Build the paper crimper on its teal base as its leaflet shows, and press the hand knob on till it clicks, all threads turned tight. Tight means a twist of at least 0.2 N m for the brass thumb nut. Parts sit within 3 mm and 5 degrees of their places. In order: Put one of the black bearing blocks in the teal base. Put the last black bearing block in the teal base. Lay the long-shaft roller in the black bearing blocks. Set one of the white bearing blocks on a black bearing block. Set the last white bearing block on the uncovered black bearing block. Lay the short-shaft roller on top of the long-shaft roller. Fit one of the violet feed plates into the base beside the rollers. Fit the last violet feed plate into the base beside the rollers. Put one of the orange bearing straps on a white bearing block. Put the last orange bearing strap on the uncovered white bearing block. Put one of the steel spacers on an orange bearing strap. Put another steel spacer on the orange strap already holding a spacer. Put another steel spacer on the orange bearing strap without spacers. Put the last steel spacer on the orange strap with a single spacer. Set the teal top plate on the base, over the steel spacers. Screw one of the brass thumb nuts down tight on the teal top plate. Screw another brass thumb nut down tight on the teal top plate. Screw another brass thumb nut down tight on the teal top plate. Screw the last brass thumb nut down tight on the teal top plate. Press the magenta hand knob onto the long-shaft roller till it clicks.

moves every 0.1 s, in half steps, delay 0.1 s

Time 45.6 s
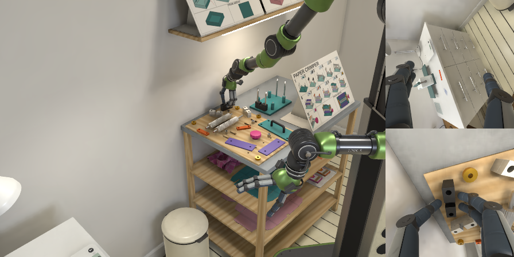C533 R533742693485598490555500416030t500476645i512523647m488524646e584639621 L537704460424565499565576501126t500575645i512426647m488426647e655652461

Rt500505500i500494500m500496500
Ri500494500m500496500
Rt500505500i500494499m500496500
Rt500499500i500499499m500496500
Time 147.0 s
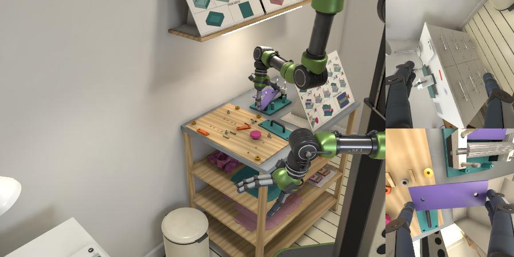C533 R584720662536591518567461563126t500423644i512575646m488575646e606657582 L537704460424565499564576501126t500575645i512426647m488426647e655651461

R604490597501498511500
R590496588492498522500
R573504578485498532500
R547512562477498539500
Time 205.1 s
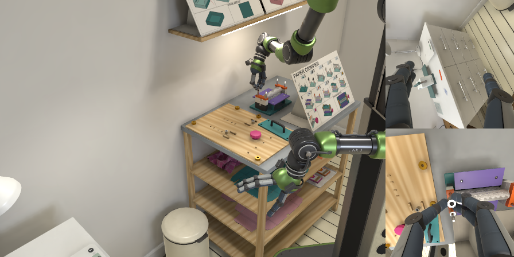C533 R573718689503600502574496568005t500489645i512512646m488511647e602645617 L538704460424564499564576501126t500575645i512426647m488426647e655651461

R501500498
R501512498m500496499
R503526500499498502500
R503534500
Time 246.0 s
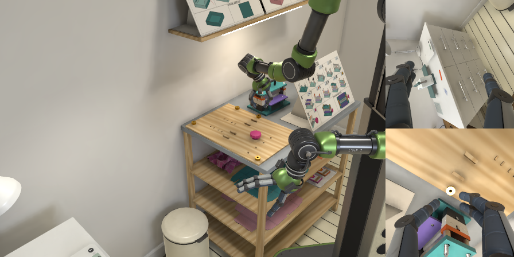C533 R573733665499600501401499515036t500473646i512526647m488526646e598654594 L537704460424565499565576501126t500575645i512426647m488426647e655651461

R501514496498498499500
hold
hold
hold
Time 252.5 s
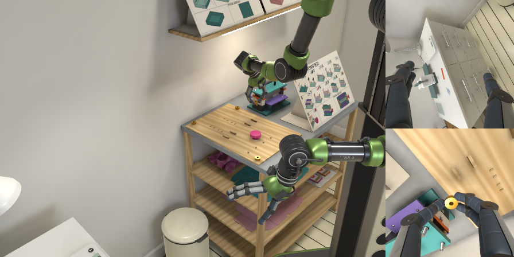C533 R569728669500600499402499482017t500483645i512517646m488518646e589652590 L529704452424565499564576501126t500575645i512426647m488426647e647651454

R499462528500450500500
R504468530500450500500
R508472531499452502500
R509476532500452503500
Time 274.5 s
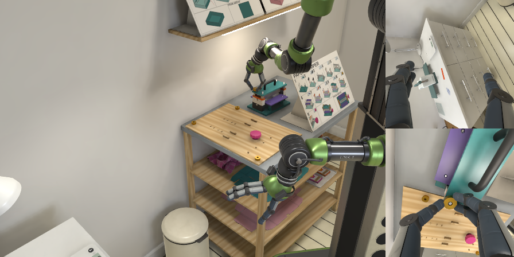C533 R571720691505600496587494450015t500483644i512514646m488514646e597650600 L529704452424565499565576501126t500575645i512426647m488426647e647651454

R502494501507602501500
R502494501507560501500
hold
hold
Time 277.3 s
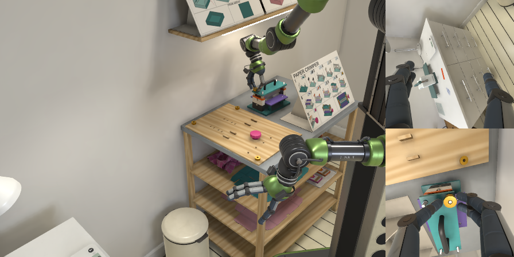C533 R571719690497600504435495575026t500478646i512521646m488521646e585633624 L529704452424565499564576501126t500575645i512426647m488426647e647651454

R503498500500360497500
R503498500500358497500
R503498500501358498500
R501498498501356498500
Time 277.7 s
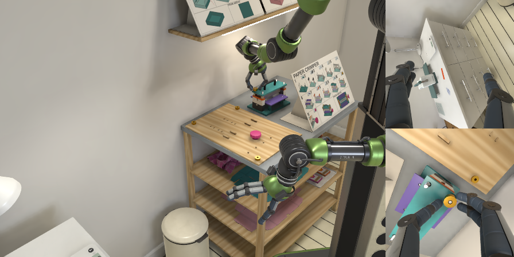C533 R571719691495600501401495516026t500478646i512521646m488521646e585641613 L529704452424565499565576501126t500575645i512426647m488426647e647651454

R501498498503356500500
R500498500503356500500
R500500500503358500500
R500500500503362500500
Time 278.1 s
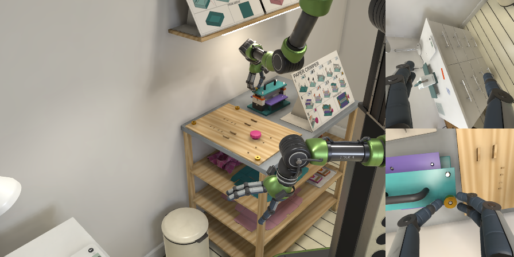C533 R571719691496600496422495438026t500478646i512521646m488521646e589649600 L529704452424565499565576501126t500575645i512426647m488426647e647651454

R502500501504400501500
R502498501504444501500
R502498501503478503500
hold
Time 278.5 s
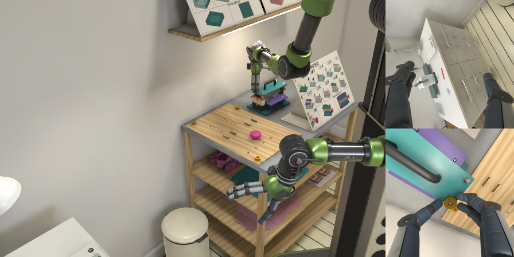C533 R571720691500600496483496401026t500478646i512521646m488521646e593652594 L529704452424564499564576501126t500575645i512426647m488426647e647651453

hold
R500498497
R500498497500508500500t500505500i500496500m500496500
R500498497500522500500
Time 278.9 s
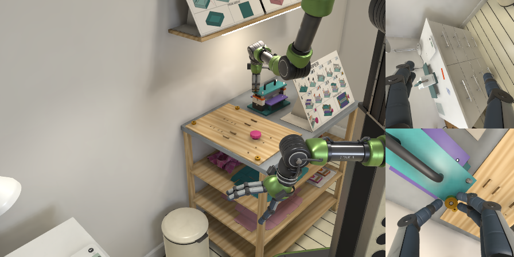C533 R571720691500600496486496401026t500478646i512521646m488521646e593652594 L529704452424564499564576501126t500575645i512426647m488426647e647651454

R501498496500548500500t500505500i500496500m500496500
R501498496500584500500t500502499i500499500m500499500
R503498497500614500500t500507497i500495498m500495498
R503498497500630500500t500514495i500491497m500491497
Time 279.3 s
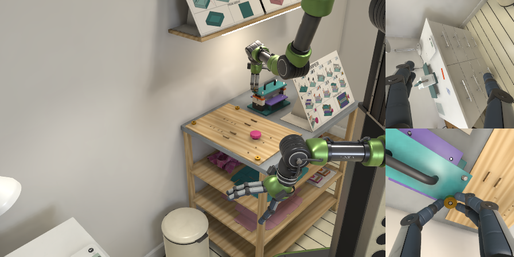C533 R571720691498600496463496407019t500481646i512517646m488517646e592651595 L529704452424564499564576501126t500575645i512426647m488426647e647651454

R504498495501636498500t500516493i500489496m500489496
R504496495501638498500
R502496494501638498500t500515494i500489496
R501496496498638499500
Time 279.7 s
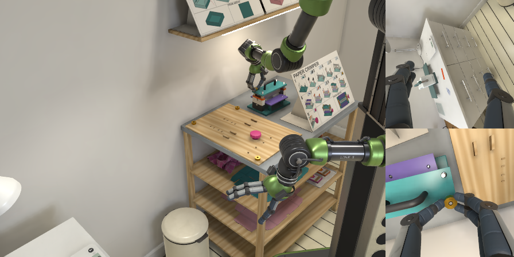C533 R571720691495600499409495458015t500484644i512516646m488515645e587646605 L529704452424564499564576501126t500575645i512426647m488426647e647651454

R501494496498636499500
R500494494497636500500
R500494494497632500500
R498494496497626500500
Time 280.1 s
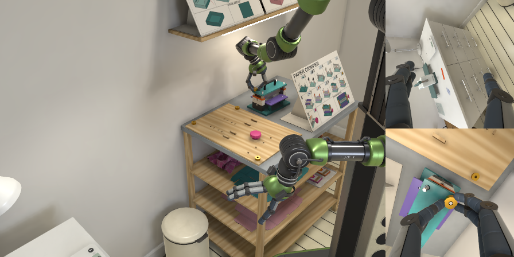C533 R571720690496600502404495526015t500484644i512516646m488515645e584638617 L529704452424564499564576501126t500575645i512426647m488426647e647651454

R498494496499616502500
R500494497499610502500
R500494497499604502500
R500494497499602502500
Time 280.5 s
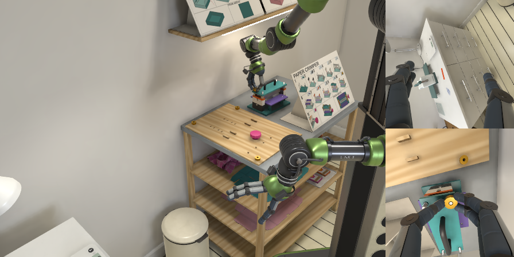C533 R571720690498600505451495587015t500484645i512516646m488515645e585632625 L529704452424564499564576501126t500575645i512426647m488426647e647651454

R498494499499604502500
R498494499500608500500
R498494499500614500500
R498496499502622501500
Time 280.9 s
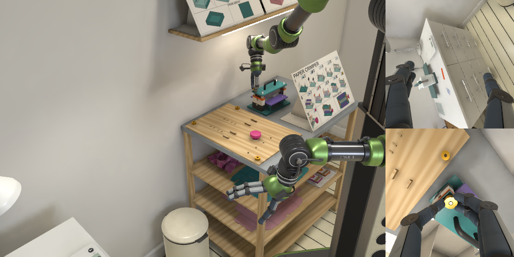C533 R571720690501600505509495599015t500484645i512516646m488515645e589632626 L529704452424564499564576501126t500575645i512426647m488426647e647651454

R500496500500630503500
R500496500500636503500
R500496500500638503500
R500496500500638503500
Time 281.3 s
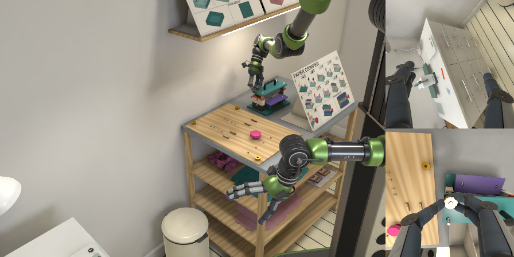C533 R570720690504600503573495568015t500484645i512516646m488515646e594639618 L529704452424565499565576501126t500575645i512426647m488426647e647651454

R500496500502638501500
R501496498502638501500
R501496498502624501500
R501496498500596503500
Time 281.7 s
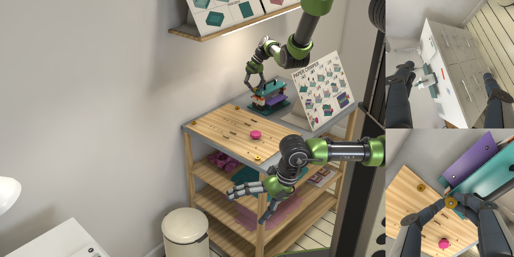C533 R570720691505600500600495495015t500483645i512516646m488516646e597647606 L529704452424565499565576501126t500575645i512426647m488426647e647651454

R501498496500476500500t500514495i500490497m500488496
Ri500492497m500486495
hold
hold
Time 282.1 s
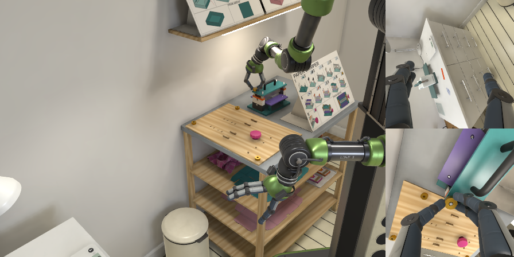C533 R570720691505600499598495480015t500484645i512515646m488517646e597648604 L529704452424564499564576501126t500575645i512426647m488426647e647651454

hold
R504498493497484500500t500509497i500495498m500491497
R503496490497474500500t500502499i500499499m500498499
R503498490497476500500t500499500i500501500m500501500
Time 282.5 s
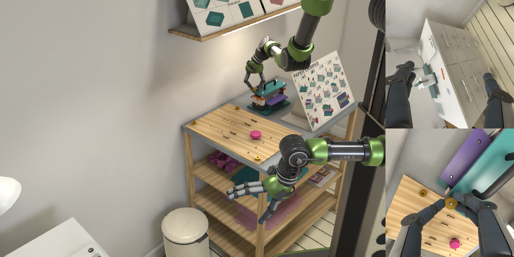C533 R570720691505600500599495488015t500484645i512515646m488517646e597647605 L529704452424564499564576501126t500575645i512426647m488426647e647651454

R503502490t500498500i500502500m500503500
R504502493t500497500i500503500m500504500
hold
R501500496500498500500m500501500
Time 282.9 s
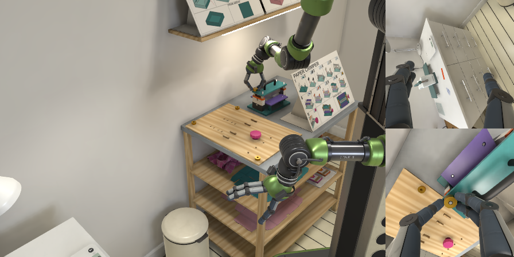C533 R570720690505600499600495498021t500481645i512518646m488519646e597647606 L529704452424564499564576501126t500575645i512426647m488426647e647651454

Ri500501500
Rt500499500i500502500
Rm500501500
R501498498t500499500
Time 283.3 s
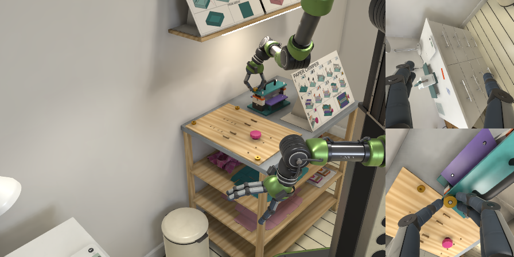C533 R570720690505600499600495499025t500479645i512521646m488521646e597647606 L529704452424564499564576501126t500575645i512426647m488426647e647651454

Rt500504500i500496500m500497500
R502498501502502501500m500496500
R502498504502504501500t500504500m500496500
Rt500499500i500499500m500496500
R500496503500504500500t500499500i500501500m500496500
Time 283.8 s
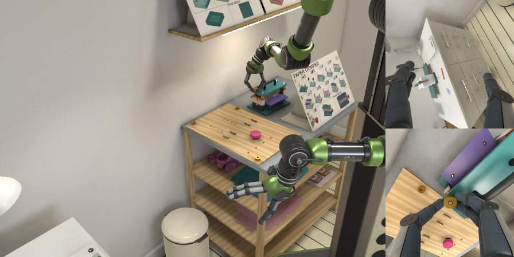C533 R570720691504600500600496498019t500481646i512518647m488518646e597647606 L529704452424564499564576501126t500575645i512426647m488426647e647651454

R502498501500506500500m500496500
R501498498500508500500t500506498i500496499m500497499
R501498498500516500500t500513495i500490497m500491497
R501498498502522501500t500515494i500488496m500490496
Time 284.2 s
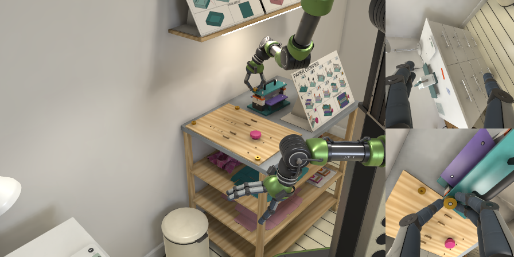C533 R571720691504600499600496494018t500481645i512517646m488516647e597647606 L529704452424564499564576501126t500575645i512426647m488426647e647651454

R500498500502532501500t500515494m500488495
R501496498500540500500t500518493i500488496m500485494
R501496498500546500500t500520491i500486495m500483493
R501496498500548500500t500523489i500484493m500480491
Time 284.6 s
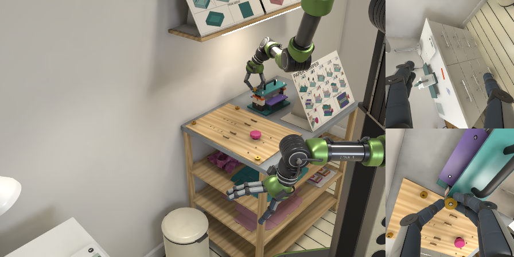C533 R570720691504600499598496479015t500483644i512515646m488516647e597648604 L529704452424564499564576501126t500575645i512426647m488426647e647651454

R500498497500548500500t500525487i500484492m500477489
R500496497500548500500t500527486i500482492m500474488
R500496497502550501500t500526486i500483492m500473487
R500496497502548501500
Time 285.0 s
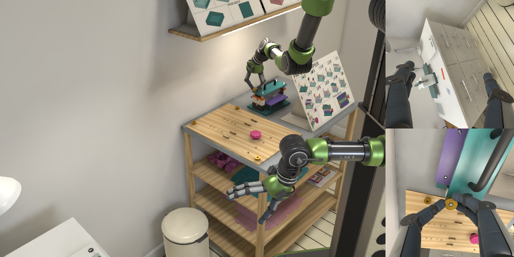C533 R571720692504600497588495453013t500485644i512512645m488517647e597650600 L529704452424564499564576501126t500575645i512426647m488426647e647651454

R500496497502540501500
R501496496500528500500
R501496496500522500500
R500496497500518500500
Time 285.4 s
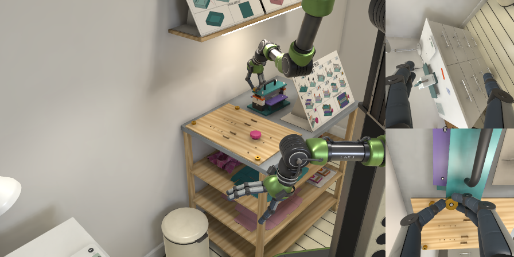C533 R571720692503600497575496434012t500485643i512512645m488517646e597651597 L529704452424564499564576501126t500575645i512426647m488426647e647651454

R500496497500518500500
R500496497500518500500
R500496497500518500500
R500496497500518500500
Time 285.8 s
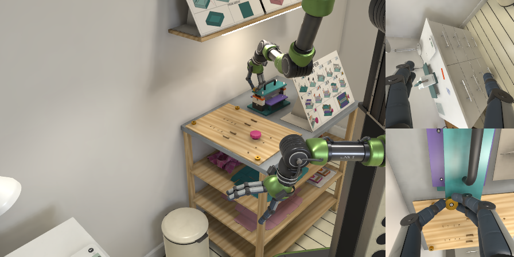C533 R571720692502600497568496427012t500485643i512512645m488517647e597651596 L529704452424564499564576501126t500575645i512426647m488426647e647651454

R500496497500518500500
R500496497500518500500
R498496496502518501500t500524487m500472486
R498496496502518501500
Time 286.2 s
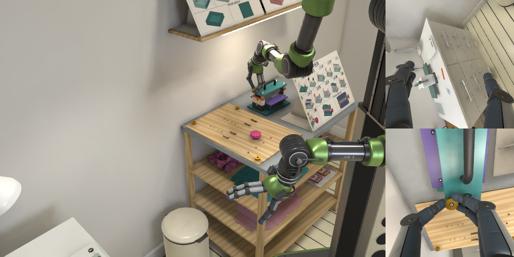C533 R571720692502600496561496421012t500485643i512511645m488517647e596651596 L529704452424564499564576501126t500575645i512426647m488426647e647651454

hold
R498496496500508500500
Rt500524488i500486494
hold
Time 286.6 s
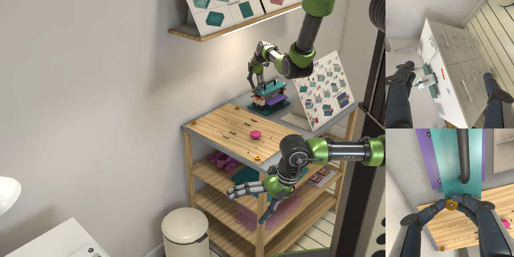C533 R571720692502600497556496417012t500485643i512511645m488518647e596652595 L529704452424564499564576501126t500575645i512426647m488426647e647651454

hold
R498496496500512500500
R498496496500524500500
R498496496500532500500
R497496495500532500500t500525488m500469485
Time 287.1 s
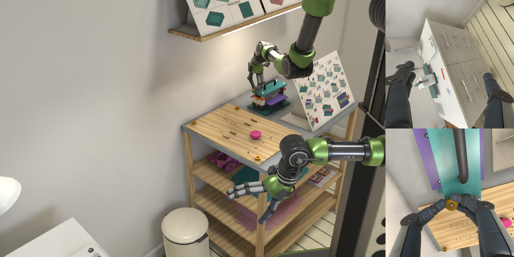C533 R571720692502600496553496415012t500485643i512510645m488518647e596652595 L529704452424564499564576501126t500575645i512426647m488426647e647651454

R495496496500522500500
hold
R494496495i500491495m500468484
hold
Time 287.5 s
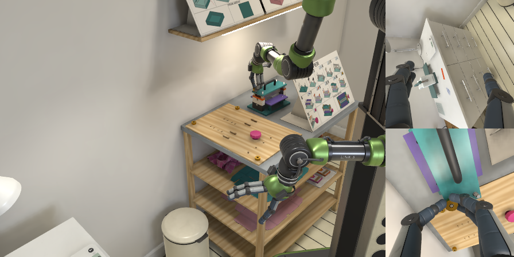C533 R572720692501600496539496408009t500486643i512507644m488518647e596652594 L530704452424564499564577501126t500575645i512426647m488426647e647651454

hold
R494494495500486500500t500518492i500493497m500475489
R495492493500466500500t500506498i500498499m500491497
R495492493500436500500t500499500i500501500m500501500
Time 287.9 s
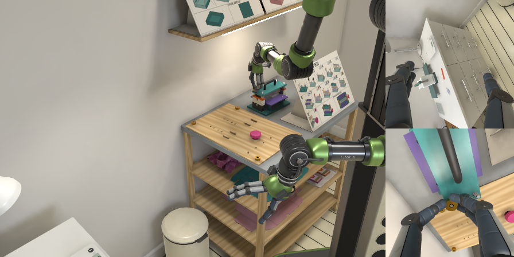C533 R572720692502600496542496409010t500486644i512508644m488518647e596652594 L530704452424564499564577501126t500575645i512426647m488426647e647651454

R495492493500410500500t500498500i500502500m500502500
R495494493500392500500t500498499i500502499m500503500
R495496493500384503500t500499499i500502499m500503500
R497496495500382503500m500502500
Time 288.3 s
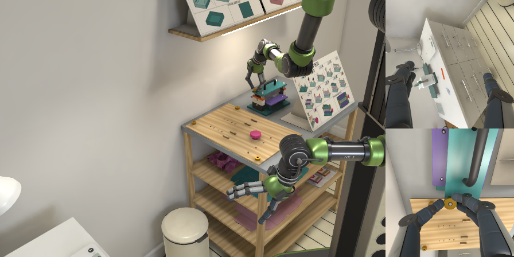C533 R571720691504600497580495441018t500481644i512512645m488521647e597651597 L529704452424564499564576501126t500575645i512426647m488426647e647651454

R498496496500388503500
R500500497500420503500
R498502499t500502499i500496498
R500502497i500496498
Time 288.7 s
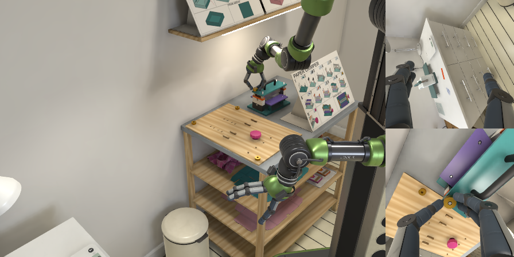C533 R571719691504600500599496491021t500480644i512515645m488522647e597647605 L529704452424564499564576501126t500575645i512426647m488426647e647651454

hold
Rt500502500i500496499
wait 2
R501500496498500499500t500496502i500505502m500494500
Rt500495502
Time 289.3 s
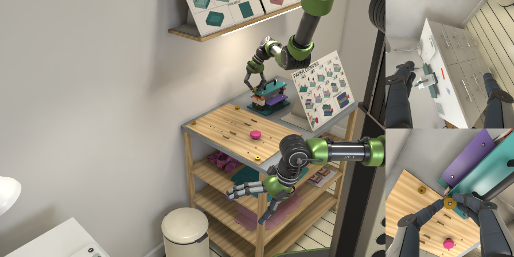C533 R571720691504600500600496497020t500481644i512513644m488522647e597647606 L529704452424564499564576501126t500575645i512426647m488426647e647651454

Rm500494500
R501498498500502500500m500494500
R501498498500504500500m500494499
R501498498500508500500m500494499
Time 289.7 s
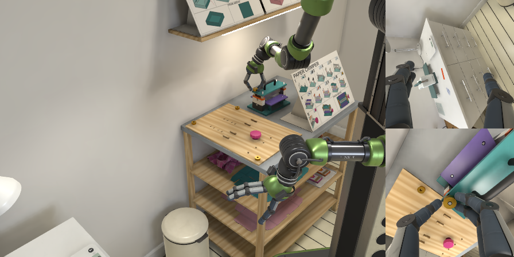C533 R571720691504600499600496497023t500476646i512518646m488515647e597647606 L529704452424564499564576501126t500575645i512426647m488426647e647651454

R500498500500516500500t500506498i500496499m500495498
R500498500500524500500t500518493i500487496m500486494
R500498500500534500500t500528487i500479491m500478489
R500498500501540498500t500527487i500480491m500476488
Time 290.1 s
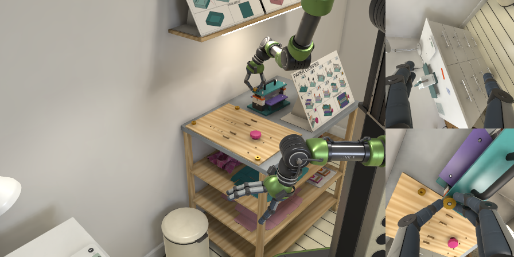C533 R571720691504600499599496489016t500481644i512515645m488513647e597647605 L529704452424564499564576501126t500575645i512426647m488426647e647651454

R500496500501546498500t500526487i500481491m500475487
R500496500503548500500
R503496500502548501500m500474487
R503496500502550501500
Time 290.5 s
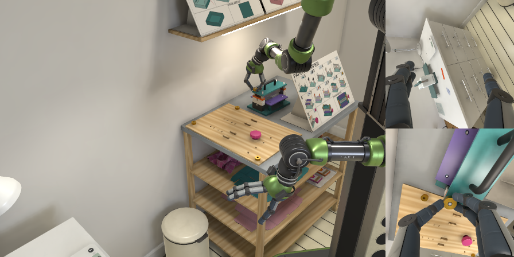C533 R571720691505600498594495466014t500482643i512513645m488513647e597649602 L529704452424564499564576501126t500575645i512426647m488426647e647651454

R503496500500550500500
R500496497500550500500
R498496496500550500500i500486494m500471486
R498496496502550501500
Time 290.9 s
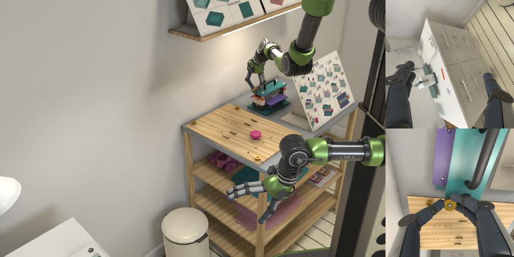C533 R571720691504600496579495439012t500483643i512509644m488515647e597650598 L529704452424564499564576501126t500575645i512426647m488426647e647651454

R498496496503550500500i500488494m500470484
R497498497503546500500
R497498497501534498500
Rt500524488m500468483
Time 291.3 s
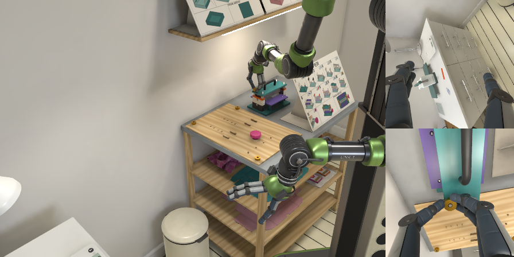C533 R572720691503600496562495421012t500483643i512509644m488516648e597651595 L530704452424564499564576501126t500575645i512426647m488426647e647651454

R497496497500508500500
hold
hold
R497496497500512500500
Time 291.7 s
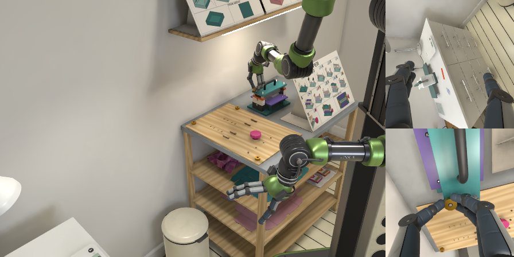C533 R571720691503600496555495417012t500483643i512510644m488516647e596652595 L529704452424564499564576501126t500575645i512426647m488426647e647651454

R500496497500524500500
R500498497500530500500
R500498497502530501500
R498496496502522501500
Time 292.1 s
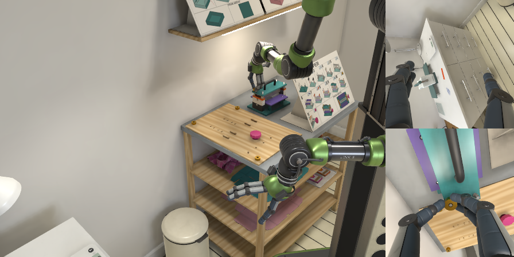C533 R571720691502600495545495411012t500483643i512509644m488516647e596652595 L529704452424564499564576501126t500575645i512426647m488426647e647651454

hold
R497496497
hold
Rt500523489i500489495m500467482
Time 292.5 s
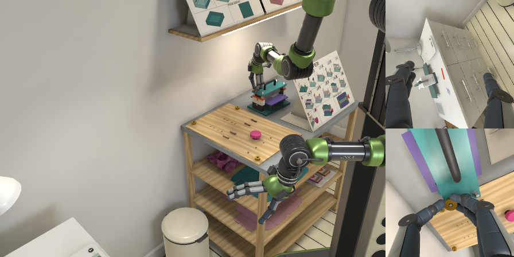C533 R572720691501600496539496408012t500483643i512509644m488516647e596652594 L529704452424564499564576501126t500575645i512426647m488426647e647651454

hold
R497496497501494498500t500512496i500495498m500482493
R497492497500478500500t500501500i500500499m500500501
R498492496500454500500t500499500i500502500m500501500
R498494496500424500500t500498500i500502500m500502500
R498494496500400500500t500498499i500501499m500502499
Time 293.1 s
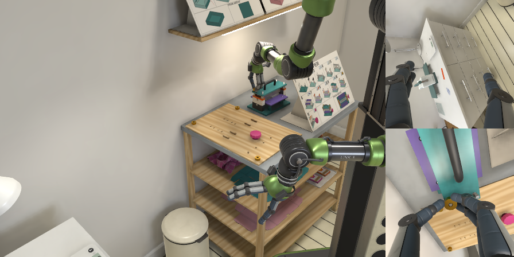C533 R571720691502600496549495413016t500482644i512511645m488518648e596652594 L529704452424564499564576501126t500575645i512426647m488426647e647651454

R498496496500388500500i500500499m500501499
R498496496500384503500
R498498496500384503500
R500498497500404503500i500497499
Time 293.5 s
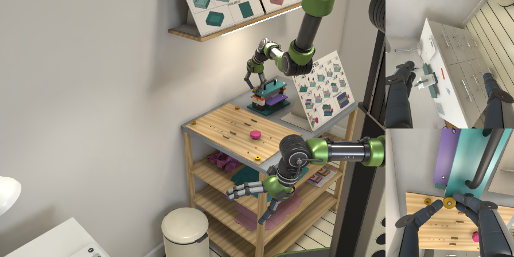C533 R571719691505600497585494448021t500479643i512514645m488519647e597650600 L529704452424564499564576501126t500575645i512426647m488426647e647651454

R498502499499440502500t500501500
R500502497499472502500i500497499
Rt500501500i500497499
Ri500496499
